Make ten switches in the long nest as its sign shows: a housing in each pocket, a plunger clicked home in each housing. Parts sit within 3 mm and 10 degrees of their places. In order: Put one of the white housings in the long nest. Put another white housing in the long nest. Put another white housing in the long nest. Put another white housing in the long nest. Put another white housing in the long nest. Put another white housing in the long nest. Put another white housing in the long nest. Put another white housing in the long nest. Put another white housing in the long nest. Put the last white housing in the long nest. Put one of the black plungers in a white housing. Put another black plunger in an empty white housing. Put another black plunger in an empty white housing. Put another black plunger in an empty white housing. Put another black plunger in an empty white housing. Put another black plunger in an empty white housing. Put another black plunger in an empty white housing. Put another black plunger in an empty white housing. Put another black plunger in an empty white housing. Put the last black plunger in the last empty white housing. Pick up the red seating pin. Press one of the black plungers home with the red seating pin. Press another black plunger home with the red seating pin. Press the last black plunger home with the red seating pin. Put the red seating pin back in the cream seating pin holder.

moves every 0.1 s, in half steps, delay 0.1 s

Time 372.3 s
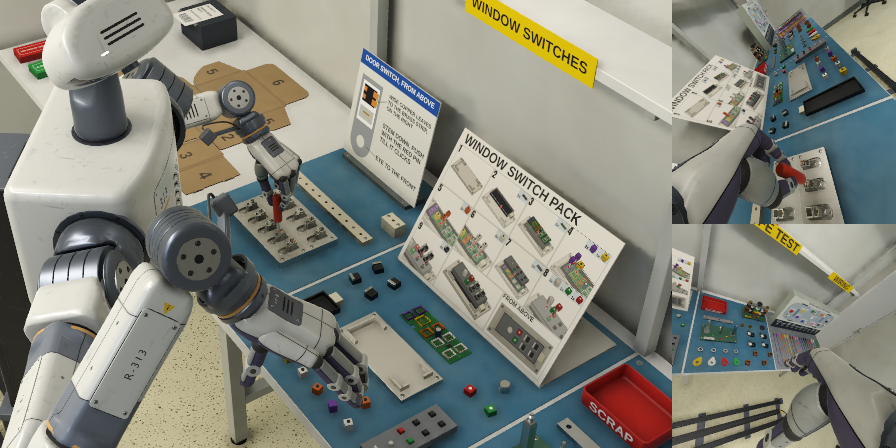C539 R487714450500600500600500495096t515488623i521606624m504606625r487607622l472604602e419724411 L469824669504600497422505562005t516468624i516441625m507455563r489457556l478458551e378778653

L500510500
L503504500
L503502500
L503500503
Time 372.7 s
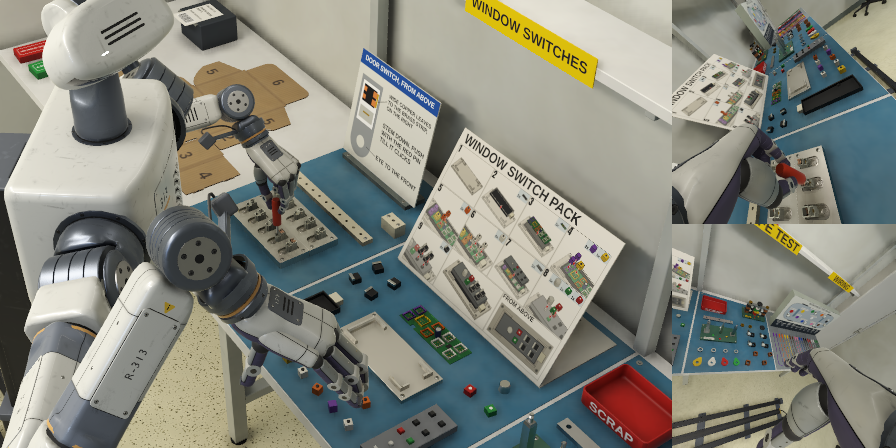C539 R488714450500600500600500495096t515488623i521606624m504606625r487607622l472604602e419724411 L469826669504600497422505562005t516468624i516441625m507455563r489457556l478458551e378778652

hold
hold
L503500500
hold
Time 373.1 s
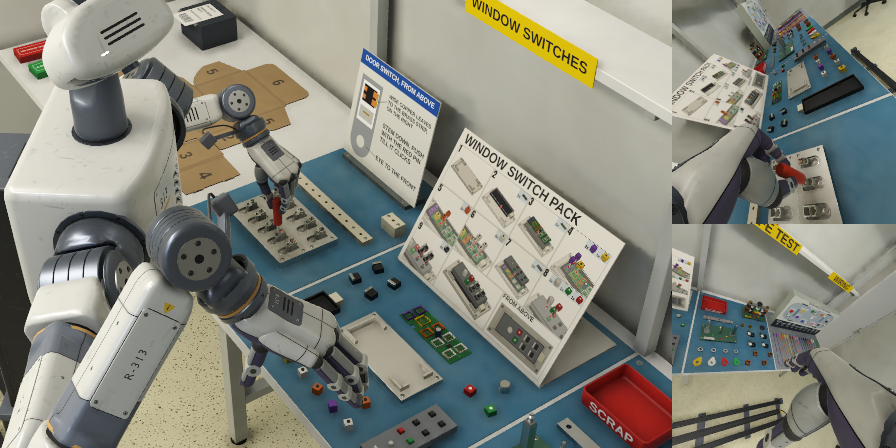C539 R488714450500600500600500495096t515488623i521606624m504606625r487607622l472604602e419724411 L469826669504600497422505562005t516468624i516441625m507455563r489457556l478458551e378778653

hold
hold
hold
L500498500
L500494500
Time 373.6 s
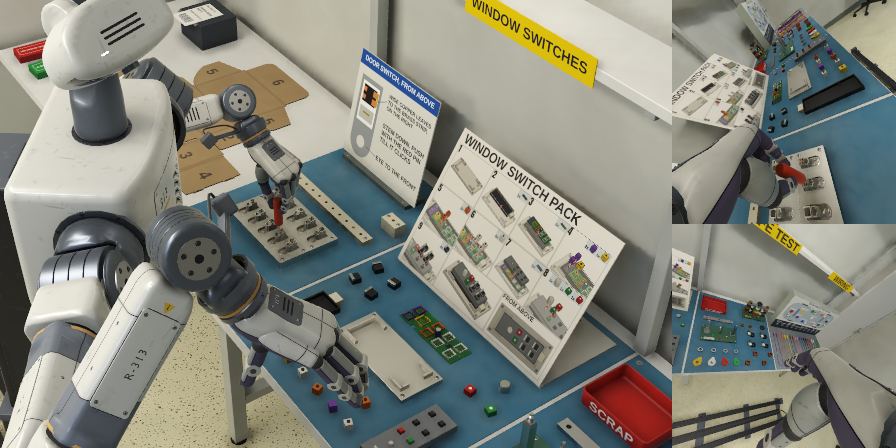C539 R488714450500600500600500495096t515488623i521606624m504606625r487607622l472604602e419724411 L469826669504600497422505562005t516468624i516441625m507455563r489457556l478458551e378778653

L500488500
L507486502t505474490
L512486505
L511490504
